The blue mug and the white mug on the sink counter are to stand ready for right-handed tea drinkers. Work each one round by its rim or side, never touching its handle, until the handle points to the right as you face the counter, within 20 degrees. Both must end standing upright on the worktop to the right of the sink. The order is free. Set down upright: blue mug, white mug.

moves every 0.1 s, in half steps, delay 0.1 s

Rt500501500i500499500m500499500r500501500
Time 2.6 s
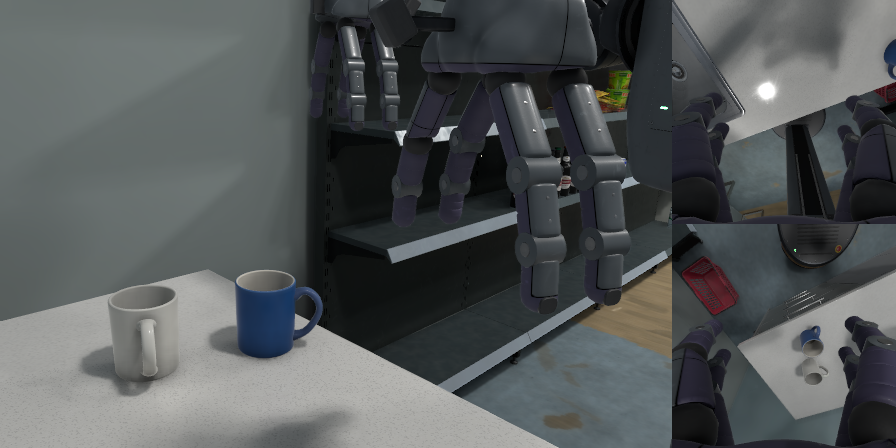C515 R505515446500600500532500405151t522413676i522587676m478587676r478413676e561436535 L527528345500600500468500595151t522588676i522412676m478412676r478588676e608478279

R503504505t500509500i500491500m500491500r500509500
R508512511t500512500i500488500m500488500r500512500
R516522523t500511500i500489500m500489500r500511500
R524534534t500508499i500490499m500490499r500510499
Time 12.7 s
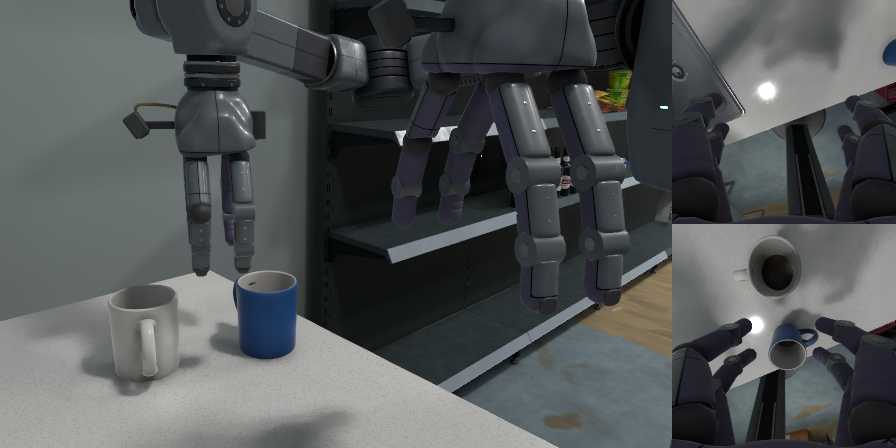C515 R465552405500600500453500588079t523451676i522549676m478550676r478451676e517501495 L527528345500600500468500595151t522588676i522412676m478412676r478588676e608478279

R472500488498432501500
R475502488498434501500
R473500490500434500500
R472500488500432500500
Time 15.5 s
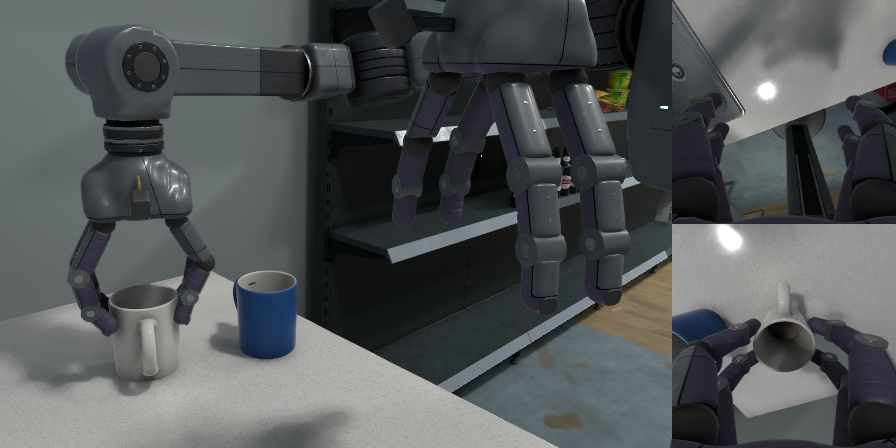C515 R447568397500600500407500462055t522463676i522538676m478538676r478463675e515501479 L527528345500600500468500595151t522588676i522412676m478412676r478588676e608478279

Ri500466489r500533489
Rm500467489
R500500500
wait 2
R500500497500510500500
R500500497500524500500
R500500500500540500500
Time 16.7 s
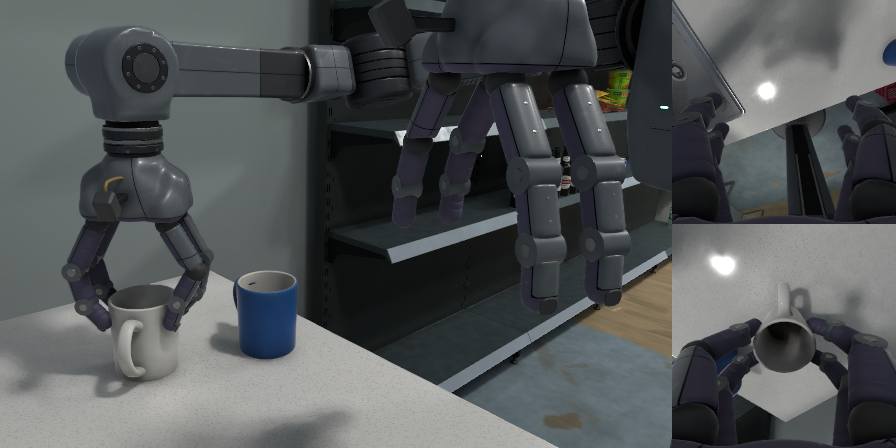C515 R447568397500600500401500514054t522464675i522537675m478537675r478464675e515503479 L527528345500600500468500595151t522588676i522412676m478412676r478588676e608478279

R500500500500594500500
R501500502502596499500
R503500500500596500500
R500500500500596500500
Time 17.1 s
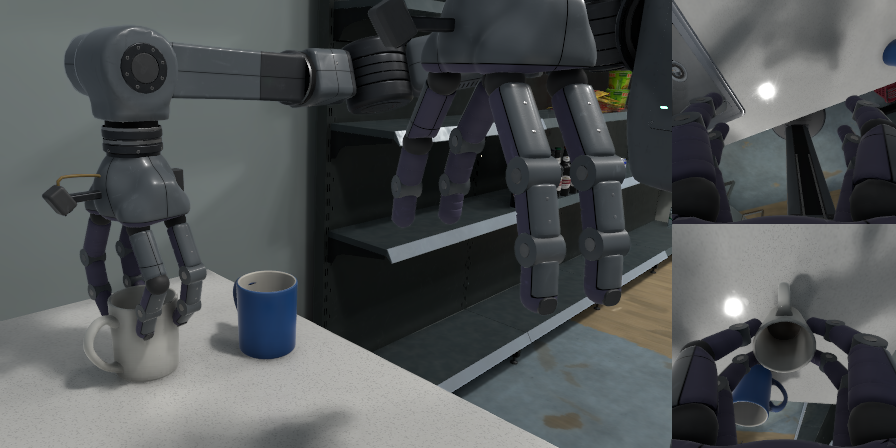C515 R447568397500600500435500576054t522464675i522537675m478537675r478463675e515504479 L527528345500600500468500595151t522588676i522412676m478412676r478588676e608478279

R500500500500596500500
R500500500500596500500
R501500502500594500500
R500500500500590500500
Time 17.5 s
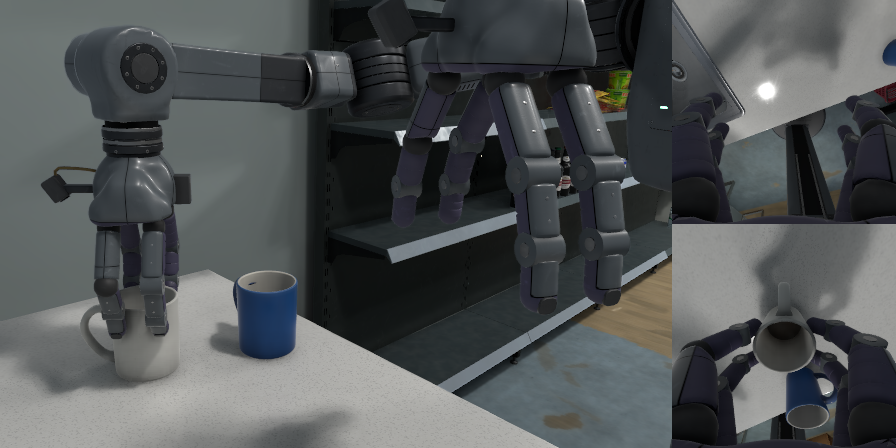C515 R447568397500600500503500600054t522464675i522537675m478537675r478464675e515505478 L527528345500600500468500595151t522588676i522412676m478412676r478588676e608478279

R502500499500586500500e503512498
R502500499500574500500
R502500499500560500500
R500500500500542500500
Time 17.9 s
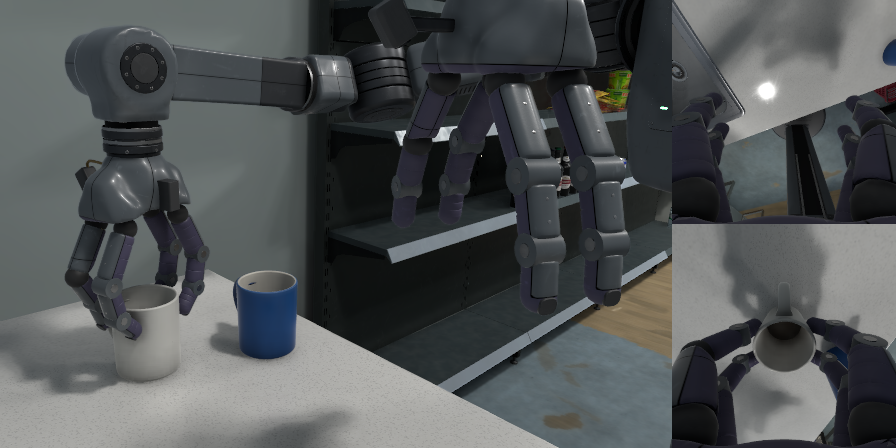C515 R447568397500600500559500581054t522464675i522537675m478537675r478464675e516507478 L527528345500600500468500595151t522588676i522412676m478412676r478588676e608478279

R500500500500528500500
hold
hold
R501500502500500500500
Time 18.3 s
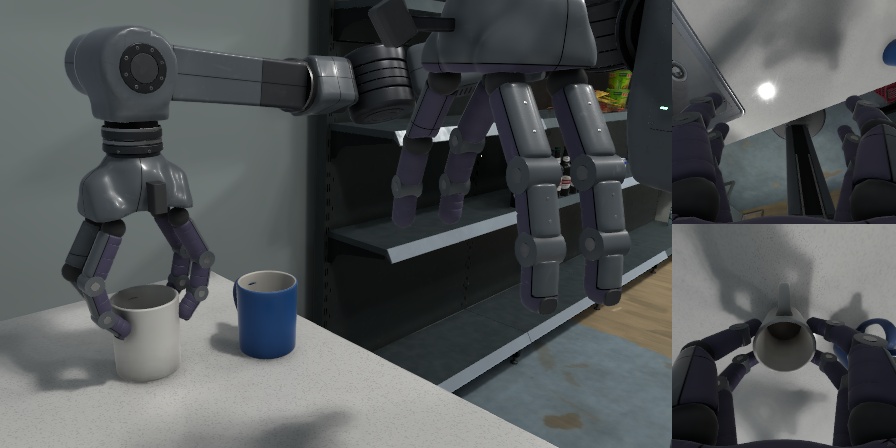C515 R447568397500600501572500569054t522464675i522537675m478537675r478463675e516507478 L527528345500600500468500595151t522588676i522412676m478412676r478588676e608478279

hold
Rt500517495i500474493m500475493r500525493
Rt500506499i500491499m500491499r500509499
R500498500t500499500i500501500m500501500r500499500
R500496500t500498500i500502500m500502500r500498500
R500492500t500497500i500503500m500503500r500497500
R500484500t500497500i500504500m500504500r500497500
R500474500t500489500i500511500m500511500r500489500
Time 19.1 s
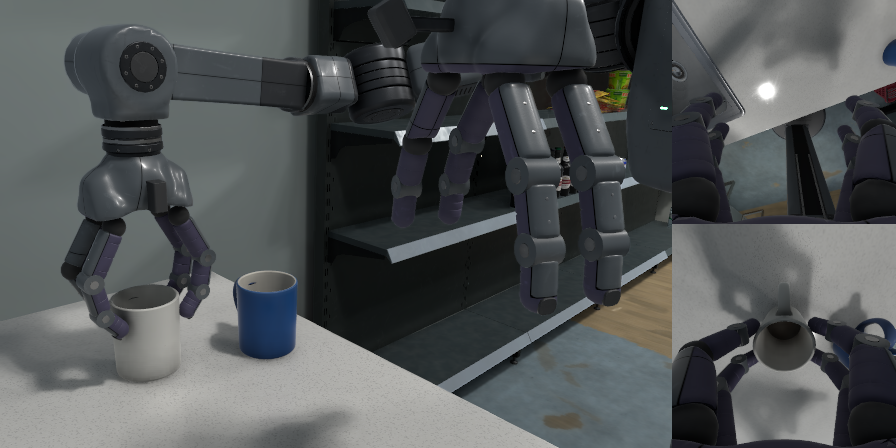C515 R447566397500600501572500569062t522460675i522541676m478541676r478460675e516506478 L527528345500600500468500595151t522588676i522412676m478412676r478588676e608478279

R500462500i500509500r500490500
R503450500t500497500i500503500m500503500r500496500
R511436505t500493500i500507500m500507500r500493500
R522426511t500486500i500514500m500514500r500486500
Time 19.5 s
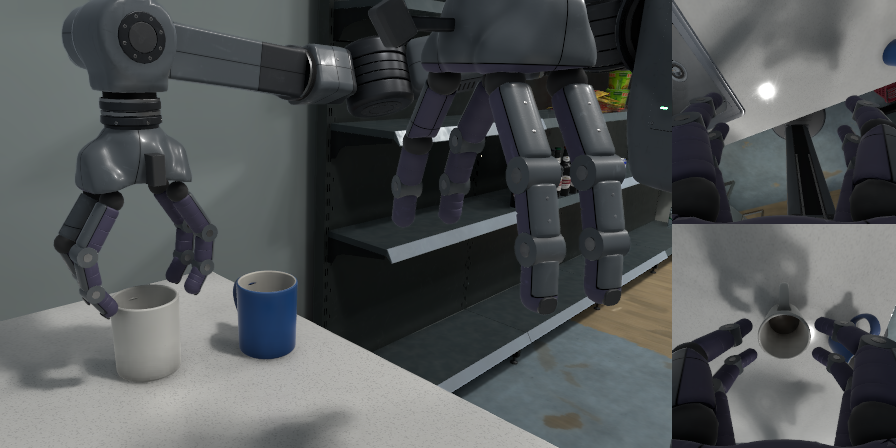C515 R448556397500600500572500569077t522452676i522548676m478549676r478451676e515502479 L527528345500600500468500595151t522588676i522412676m478412676r478588676e608478279

R537428518t500477500i500523500m500522500r500477500
R549436524t500477500i500526500m500526500r500473500
R553448526t500477501i500522501m500522501r500473500
R553458526i500519500m500519500
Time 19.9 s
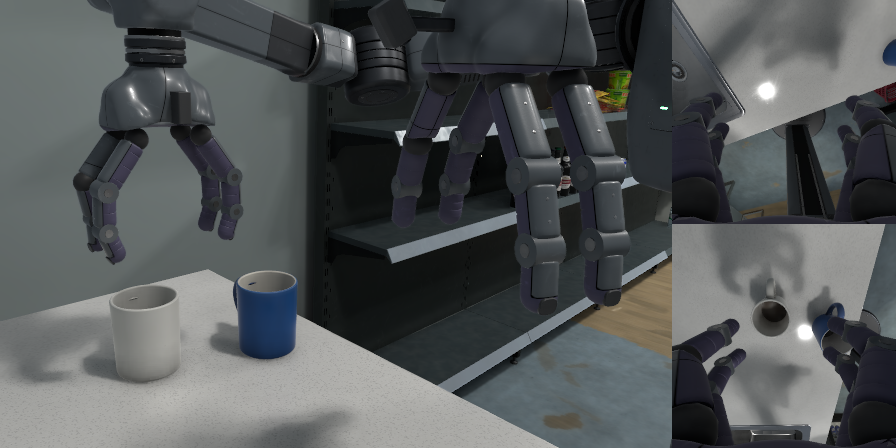C515 R456543402499600500572501569127t523427676i522573676m478573676r478426676e515499488 L527528345500600500468500595151t522588676i522412676m478412676r478588676e608478279

R548468523e507484541
R540476518t500494499i500505499e506484533
R528484512t500495499e506486525
R517490507t500498499e502488513
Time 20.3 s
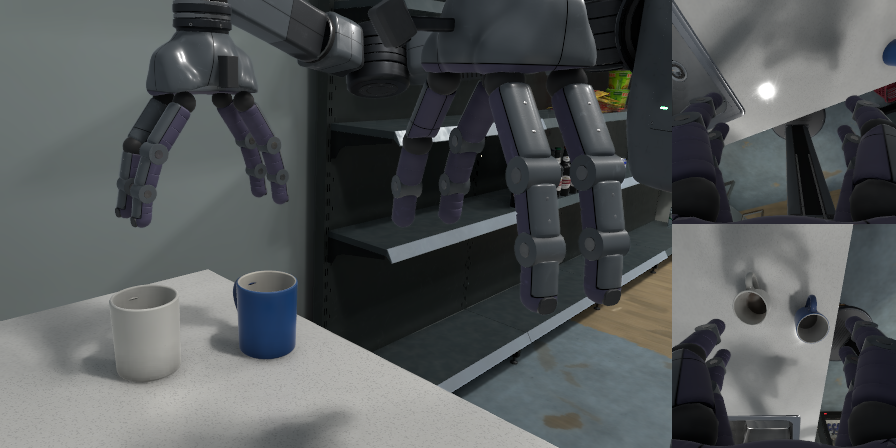C515 R466536406499600500572500569151t523412676i522587676m478588676r478412676e517497496 L527528345500600500468500595151t522588676i522412676m478412676r478588676e608478279

R508494504e501490509
Re500498500
R500500500499500498500
hold
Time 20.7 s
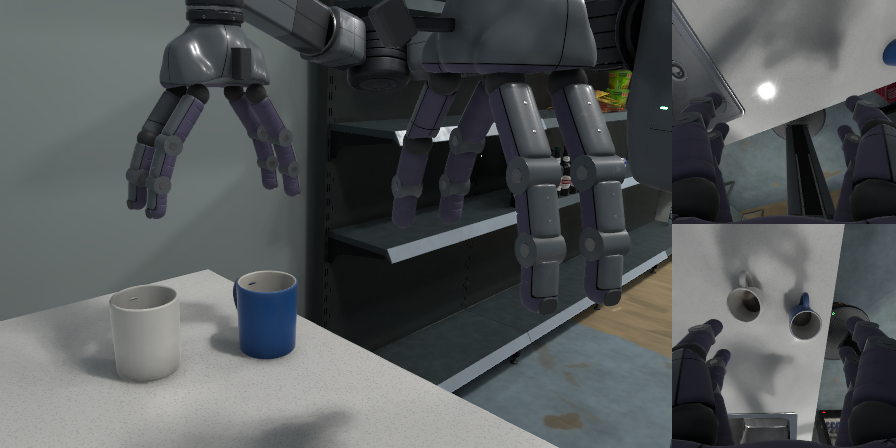C515 R467535407500600500572500569151t523413676i522588676m478588676r478412676e517496497 L527528345500600500468500595151t522588676i522412676m478412676r478588676e608478279

hold
hold
R502500499
hold
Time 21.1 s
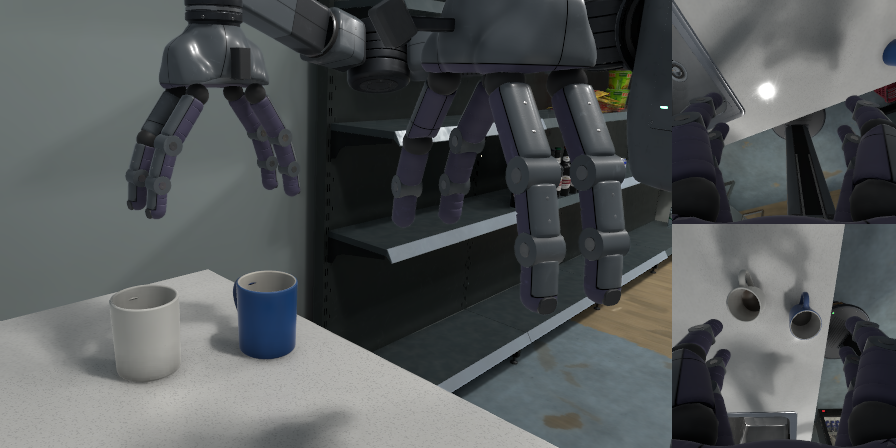C515 R467535407500600500573500569151t523413676i522588676m478588676r478412676e517496497 L527528345500600500468500595151t522588676i522412676m478412676r478588676e608478279

hold
hold
hold
hold
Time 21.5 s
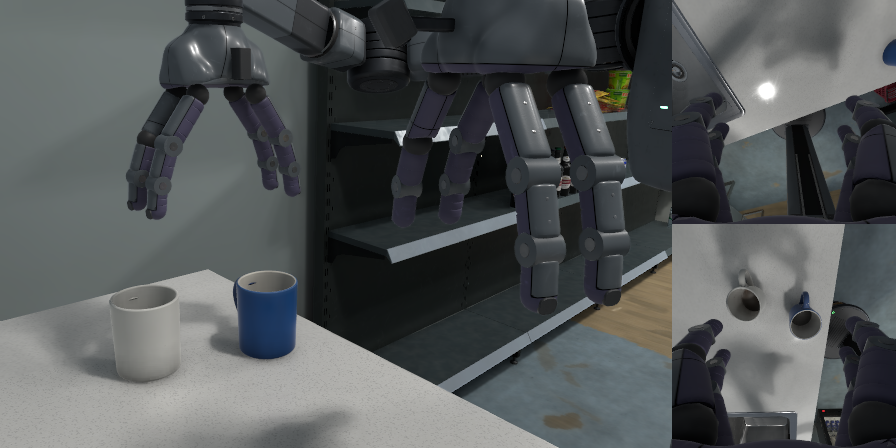C515 R467535407500600500573500569151t523413676i522588676m478588676r478412676e517496497 L527528345500600500468500595151t522588676i522412676m478412676r478588676e608478279

hold
hold
hold
hold
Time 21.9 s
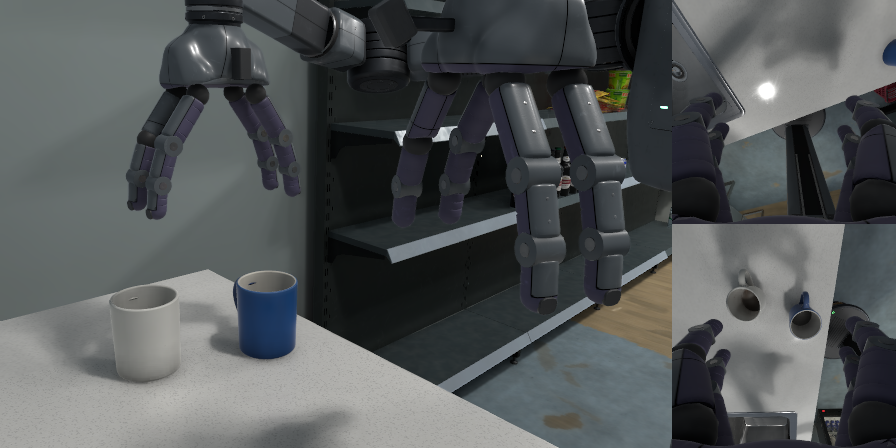C515 R467535407500600500573500569151t523413676i522588676m478588676r478412676e517496497 L527528345500600500468500595151t522588676i522412676m478412676r478588676e608478279

done
